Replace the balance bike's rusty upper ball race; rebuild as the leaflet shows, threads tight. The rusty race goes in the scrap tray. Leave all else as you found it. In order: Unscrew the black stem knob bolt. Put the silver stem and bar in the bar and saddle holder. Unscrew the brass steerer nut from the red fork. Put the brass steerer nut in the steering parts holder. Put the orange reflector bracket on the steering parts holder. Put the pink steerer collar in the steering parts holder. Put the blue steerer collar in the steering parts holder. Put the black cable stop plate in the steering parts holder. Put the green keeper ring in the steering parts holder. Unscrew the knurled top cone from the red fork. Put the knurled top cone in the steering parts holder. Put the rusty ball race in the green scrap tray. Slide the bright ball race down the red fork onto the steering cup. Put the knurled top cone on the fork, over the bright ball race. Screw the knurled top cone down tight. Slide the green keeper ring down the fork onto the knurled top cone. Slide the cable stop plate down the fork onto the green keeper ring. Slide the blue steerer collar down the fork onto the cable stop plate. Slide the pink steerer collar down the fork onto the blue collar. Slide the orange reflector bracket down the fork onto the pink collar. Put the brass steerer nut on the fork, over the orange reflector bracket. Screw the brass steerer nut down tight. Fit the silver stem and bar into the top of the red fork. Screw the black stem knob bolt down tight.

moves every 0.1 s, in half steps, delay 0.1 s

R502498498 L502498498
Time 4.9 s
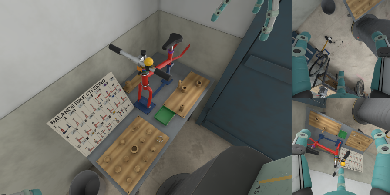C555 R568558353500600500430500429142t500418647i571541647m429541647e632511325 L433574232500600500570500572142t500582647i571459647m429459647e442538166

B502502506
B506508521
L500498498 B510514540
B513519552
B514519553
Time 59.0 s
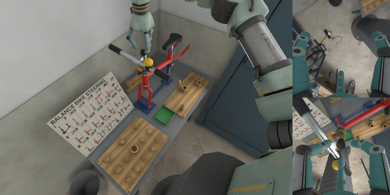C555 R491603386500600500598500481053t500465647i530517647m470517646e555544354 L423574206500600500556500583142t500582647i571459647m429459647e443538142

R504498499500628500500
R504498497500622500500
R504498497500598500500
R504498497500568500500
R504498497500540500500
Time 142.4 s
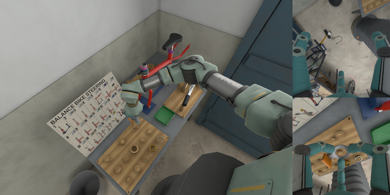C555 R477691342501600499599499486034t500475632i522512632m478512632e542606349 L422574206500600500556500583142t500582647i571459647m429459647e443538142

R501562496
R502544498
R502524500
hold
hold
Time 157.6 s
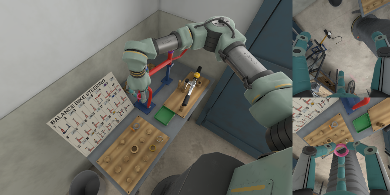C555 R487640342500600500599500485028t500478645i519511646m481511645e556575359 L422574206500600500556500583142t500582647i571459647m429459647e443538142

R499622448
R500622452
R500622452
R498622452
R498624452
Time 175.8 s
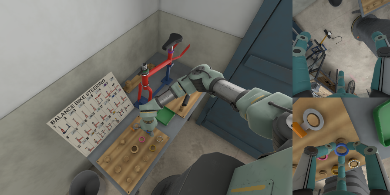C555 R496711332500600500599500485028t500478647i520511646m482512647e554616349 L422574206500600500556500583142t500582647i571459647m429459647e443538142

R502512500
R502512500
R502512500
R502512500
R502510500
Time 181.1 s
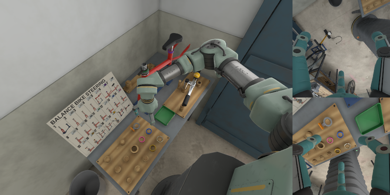C555 R495670338500600500599500485090t500442646i543525647m456525646e560592359 L422574206500600500556500583142t500582647i571459647m429459647e443538142

R500368528t500508500i490494490m510494490
R501368534t500508500i490494489m510494489
R499370538t500512494i496497494m505497494
R499374551t500512491i496498496m504498496
R496382563t500511488
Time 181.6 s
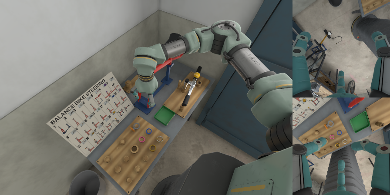C555 R495642345500600500599500485057t500455646i528516635m472516635e564576361 L422574206500600500556500583142t500582647i571459647m429459647e443538142

R497396579t500509494i497499498m502499498
R495412596t500506501i493496496m507496496
R493438612t500499502i500500499m500500499
R492460622t500501496
R494480622t500501497i498499500m502499500
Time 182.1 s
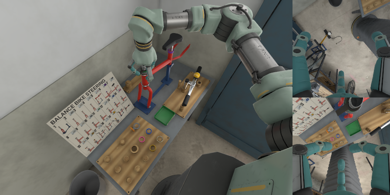C555 R493620363500600499599500485042t500468638i523514631m476514631e564563360 L423574206500600500556500583142t500582647i571459647m429459647e443538142

R493492612t500499498i502501501m498501501
R495508585t500500499i499499500m501499500
R497524555t500500498i503501501m498501501
R501534526
R503534510t500501499
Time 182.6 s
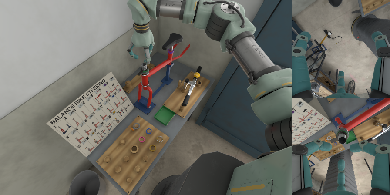C555 R491620385500600499599500485044t500468634i525515632m475515632e558562359 L422574206500600500556500583142t500582647i571459647m429459647e443538142

R502524500
hold
hold
hold
hold
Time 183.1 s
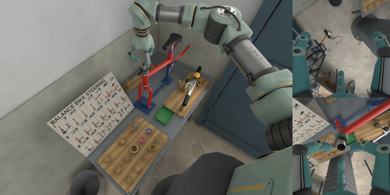C555 R491625387500600500599500485045t500469633i527515633m474515632e557565359 L423574206500600500556500583142t500582647i571459647m429459647e443538142

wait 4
R503502496502496498500
R503510496506494497500
R501522496513488492500
R501534496519482489500
R501540496522478487500
R501540496520480487500
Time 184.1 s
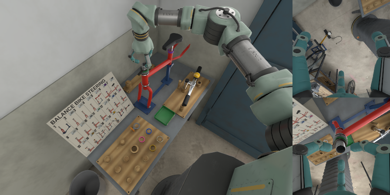C555 R492628386504600506600497491045t500469633i527515633m474515632e557566359 L423574206500600500556500583142t500582647i571459647m429459647e443538142

R501534496517484488500
R501526496511490492500
R502520498
R504514497
R504508499
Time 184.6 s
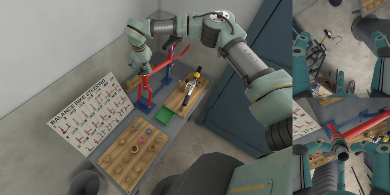C555 R491636386510598518599490501045t500469633i527515633m474515633e554568359 L422574206500600500556500583142t500582647i571459647m429459647e443538142

hold
hold
Rt500503500i496498500m504498500
Rt500510500i490494500m510494500
Rt500510500i490494500
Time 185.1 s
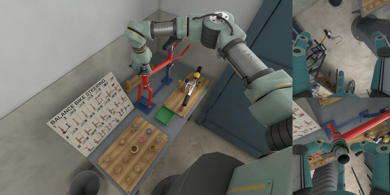C555 R492637386510598518599490501042t500470633i526514633m475514633e554569359 L423574206500600500556500583142t500582647i571459647m429459647e443538142

Rt500502499i498499499m501499499
Rt500503498i497499497m503498497
Rt500506496i495497495m506496494
Rt500505499i496498498m505497498
Rt500505498m505497498
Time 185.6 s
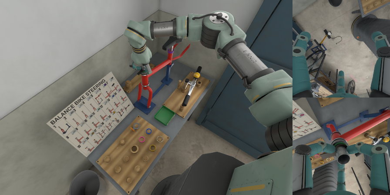C555 R492637386510598518599490501029t500476632i519511631m481511631e554569359 L422574206500600500556500583142t500582647i571459647m429459647e443538142

Rt500506497i496498498m506496497
Rt500507496i494497497m507495496
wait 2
Rt500503498i498498499m503498498
Rt500500501i501500500m501500500
Rt500498500i501501500m499501500
Rt500497500i502502500m497502500
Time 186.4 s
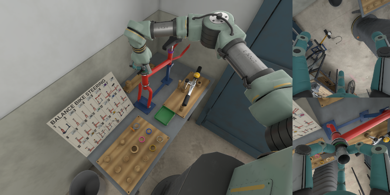C555 R492637386510598518599490501029t500476633i519511631m481511632e554569359 L422574206500600500556500583142t500582647i571459647m429459647e443538142

Rt500496499i503502500m496502500
Rt500494499i506503500m494503500
Rt500495500i506503501m495503501
Rm496502501
hold
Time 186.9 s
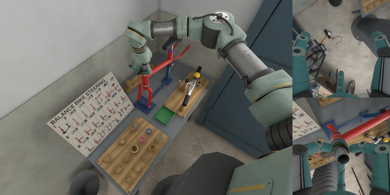C555 R492637386510598518599490501042t500470632i525514632m475515632e555569359 L423574206500600500556500583142t500582647i571459647m429459647e443538142

R502498498
Ri501501500
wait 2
R502498498498506500500
R502498498496514503500
R502498500495526505500
R502498500493532505500
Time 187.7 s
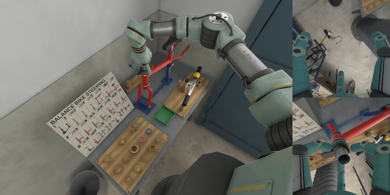C555 R491638386510598516599490497046t500469633i527516632m474515633e554569359 L423574206500600500556500583142t500582647i571459647m429459647e443538142

R502498500493532505500
R502498498494526503500
R504498497496516503500
R504498497
hold
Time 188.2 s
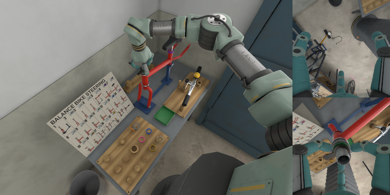C555 R491638386510599510597493478046t500469633i527516632m474515633e553570358 L422574206500600500556500583142t500582647i571459647m429459647e443538142

Rt500503500i497498500m504498500
Rt500511500i490494500m510494500
hold
Rt500505500i495497500m505497500
Rt500499499i500500499m501499499
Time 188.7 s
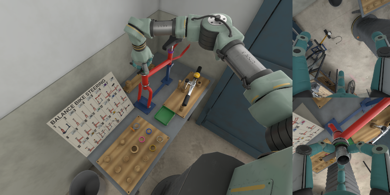C555 R491638386510599510597493478031t500476633i520512633m480512633e553571359 L423574206500600500556500583142t500582647i571459647m429459647e443538142

Rt500502497i498498497m504497496
Ri496498497m505497496
Rt500506497i494496497m506496496
Rm507496497
Rt500507497i494496497m508495496
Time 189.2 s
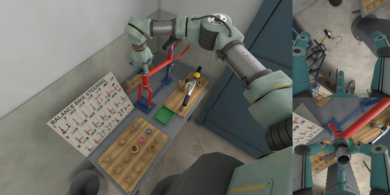C555 R491638386510599510597493478029t500476632i518511631m481511632e553571359 L422574206500600500556500583142t500582647i571459647m429459647e443538142

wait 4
R504498501
hold
hold
Rt500506497i496497497m507495496
Rt500502499i498499499m502498499
Rt500499500i501500500m499500500
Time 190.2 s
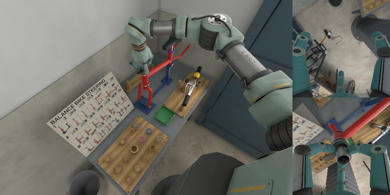C555 R491638386509599510597493478028t500476633i518511631m481511633e553571359 L422574205500600500556500583142t500582647i571459647m429459647e443538142

Rt500498500i502501500m498501500
Rt500497500i503502500m497502500
Rm498502500
hold
Ri502501501m499501500
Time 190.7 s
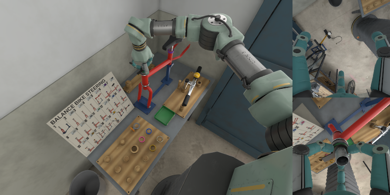C555 R492638386510599510597493478035t500473633i521512631m478512633e553571359 L423574206500600500556500583142t500582647i571459647m429459647e443538142

Rt500501500
R502498498495500505500
R504498499491500509500
R504500501487500512500
R504500501488500514500
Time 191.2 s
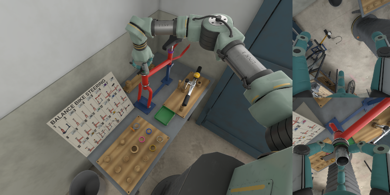C555 R492638386507600507597495478036t500474633i522513632m478513633e554571359 L422574206500600500556500583142t500582647i571459647m429459647e443538142

R504500499489500510500
Ri501500500
hold
Rt500505500i497498500m504498500
Ri496498500
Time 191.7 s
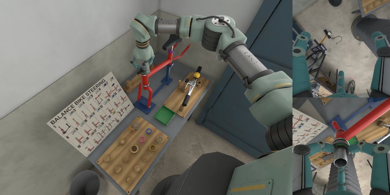C555 R492638386502600501598499478036t500474633i523513632m478513633e557573360 L423574206500600500556500583142t500582647i571459647m429459647e443538142

Rt500501500m505497500
Ri500500501m501499499
Rt500503497i496497497m505496496
Rm505497496
Rt500504498i495497497
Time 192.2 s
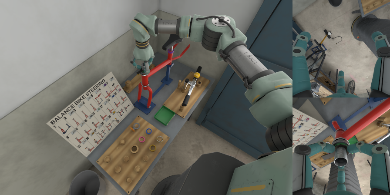C555 R492638386502600501598499478031t500475633i520511632m480511632e557572360 L423574206500600500556500583142t500582647i571459647m429459647e443538142

Rt500505498m505497497
Ri494497497m506497497
Rt500506498i493496497m507496497
Ri493495496m508496496
Rt500507497i492495495m509495496
R502496498i491494495m510495495
R502488498t500508496i491493494
R502476498i490493493m511494494
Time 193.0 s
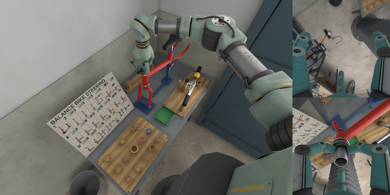C555 R492638386502600501598499478031t500476633i520512632m480512633e557572360 L423574206500600500556500583142t500582647i571459647m429459647e443538142

R502464500500500502500t500509496i489493493m512494493
R504456499498500502500t500509495i488492492
R504452497t500510495m513493492
R504450497498500502500t500510494i487491491m514493491
R502446498
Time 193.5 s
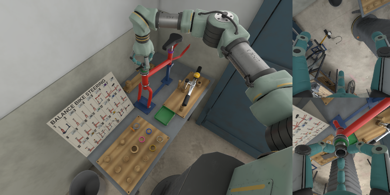C555 R492631386501600500598499478031t500476633i520512632m480511633e557569359 L423574206500600500556500583142t500582647i571459647m429459647e443538142

R501440496t500511493i487490490m516493490
R496438486
R490446473500498500500
R477464447
R466486424500496500500
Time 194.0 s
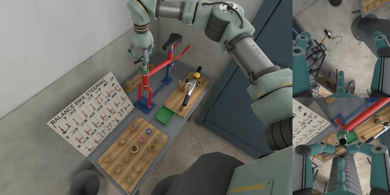C555 R490619384500600500598500479030t500476633i520511632m480511633e557562359 L423574206500600500556500583142t500582647i571459647m429459647e443538142

R454508401498496500500
R449526392498494500500
R447542388498494500500
R449554390500494500500
R454568397500494500500
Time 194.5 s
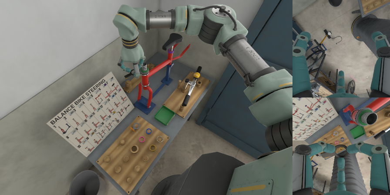C555 R480623363500600500598500482030t500476633i520511632m480511633e552564357 L422574206500600500556500583142t500582647i571459647m429459647e443538142

R457578405500494500500
R462590414498494500500
R465598420498494500500
R469606432500494502500
R473612437500494502500
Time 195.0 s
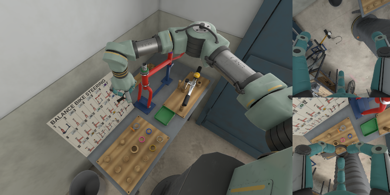C555 R470642343501600499599499487030t500476633i520511632m480511633e541574354 L422574206500600500556500583142t500582647i571459647m429459647e443538142

R476616443
R476616445500496500500
R476616445500494500500
R476616445
R476616445500494502500
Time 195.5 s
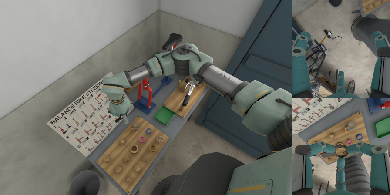C555 R464668331501600500600499491030t500476633i520511632m480511633e532590348 L422574206500600500556500583142t500582647i571459647m429459647e443538142

R477616447500494502500
R477614447500494502500t500513493i485489489m517492489
R479610450t500514492i483488487m519491487
R482598458500496502500t500516491i481487485m521490486
R488582469t500516490m521490485
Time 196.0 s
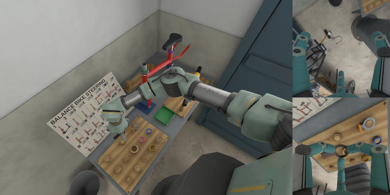C555 R459693319501600500600499494030t500476633i520511632m480511633e523607337 L422574205500600500556500583142t500582647i571459647m429459647e443538142

R496560482
R501542492t500514491i483488487m519491487
R502524500t500511493i487490490m515493490
R502510500
R502500500
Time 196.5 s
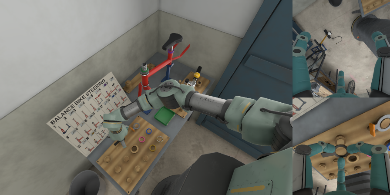C555 R457705316500600500600500495030t500476633i520511632m480511633e520615329 L422574205500600500556500583142t500582647i571459647m429459647e443538142

hold
hold
R504502499500496500500
R504512501500492500500
R504526499500484500500
R502536502500478500500
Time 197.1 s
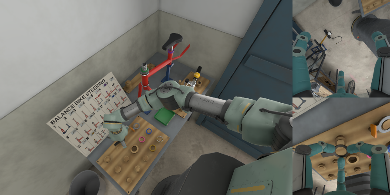C555 R457706316500600500600500498030t500476633i520511632m480511633e520616328 L422574205500600500556500583142t500582647i571459647m429459647e443538142

R504538499500480500500
R504532499500484502500
R504522499
R502516502500494502500
R502514500500498500500
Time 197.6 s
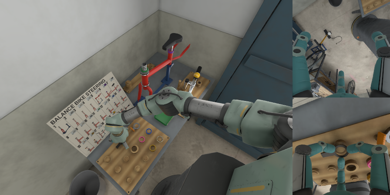C555 R457714316500600500599500510030t500476633i520511632m480511633e519620324 L422574205500600500556500583142t500582647i571459647m429459647e443538142

R502512500
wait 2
Rt500512493i485489489m516493490
Rt500511494i486490490m515494491
hold
Rt500508495i489492492m512495493
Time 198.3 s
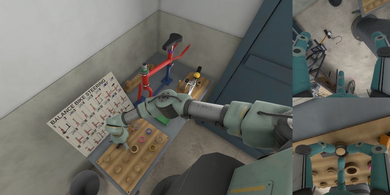C555 R457716316500600500599500511030t500476633i520511632m480512633e518622322 L422574205500600500556500583142t500582647i571459647m429459647e443538142

Rt500503499i496497498m504498498
Rt500499500i501500500m499500500
Rt500498500i502501500m498501500
Rt500496500i503502500m497502500
Rt500493500i506504500m494504500
Rm494503500
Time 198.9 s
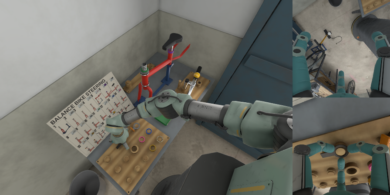C555 R457716316500600500599500511035t500474633i522512633m478512633e518622322 L422574205500600500556500583142t500582647i571459647m429459647e443538142

Ri504503500
R504494499m498501500
R504484499
R504468501
R502446502
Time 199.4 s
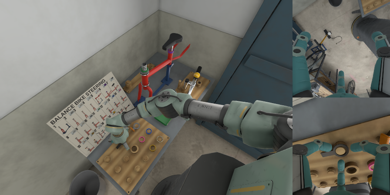C555 R457716316500600500599500511046t500469633i526515633m473515633e519622322 L422574205500600500556500583142t500582647i571459647m429459647e443538142

R504428503t500499500m501500500
R507418509t500502499i496498498m504498498
R512410517t500501500i500499500m501500500
R518398530t500501500i501500500m499500500e521444554
R524386543i502501501m498501501
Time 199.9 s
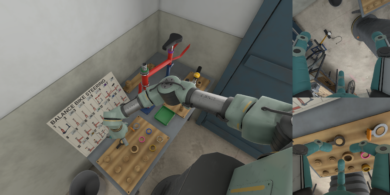C555 R458700318500600500599500511043t500470633i525514632m475514632e521613331 L422574205500600500556500583142t500582647i571459647m429459647e443538142

R527376551
R530374555
R530374555
R532374554
R530374555
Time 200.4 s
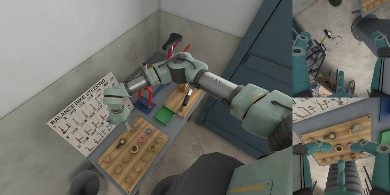C555 R463674329500600500599500511045t500469633i527515633m474515633e529597345 L422574206500600500556500583142t500582647i571459647m429459647e443538142

R530374555
R530376555
R530376555
R532378558
R535380564
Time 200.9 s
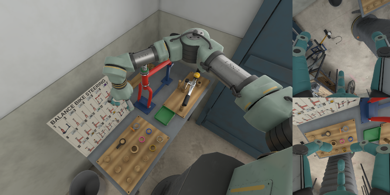C555 R469647341500600500599500511045t500469633i527515633m474515633e538579353 L422574206500600500556500583142t500582647i571459647m429459647e443538142

R538386572
R543394579
R546408589
R552422598
R557444607
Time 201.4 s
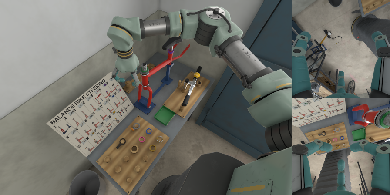C555 R477624358500600500599500511045t500469633i527515633m474515633e548564356 L422574206500600500556500583142t500582647i571459647m429459647e443539142

R560462615
R560482615
R555492606
R543510577
R529524549
